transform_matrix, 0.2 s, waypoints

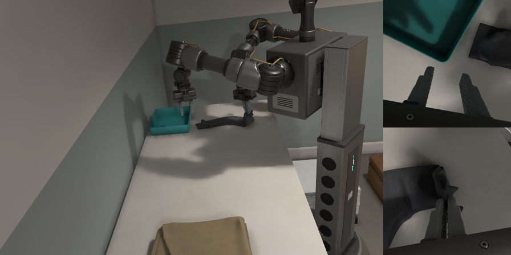R 386 -26 78, -14 -1 -99, -98 -12 14, 4. L 597 208 121, 3 -1 -100, -56 -83 -1, 40. Base. Camera -675 1388 867, 65 -62 -43, -72 -68 -11
right matrix: 0.119 -0.984 -0.136 0.386 -0.993 -0.119 -0.014 -0.026 -0.003 0.136 -0.991 0.078; gripper: 0.004
left matrix: 0.829 -0.558 0.035 0.597 -0.558 -0.830 -0.014 0.208 0.037 -0.008 -0.999 0.121; gripper: 0.040
base: 0.000 0.000 0.000

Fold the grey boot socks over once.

right matrix: 0.135 -0.979 -0.151 0.400 -0.991 -0.134 -0.019 -0.024 -0.001 0.152 -0.988 0.079; gripper: 0.000
left matrix: 0.829 -0.558 0.035 0.598 -0.558 -0.830 -0.015 0.208 0.037 -0.007 -0.999 0.120
base: 0.000 0.000 0.001
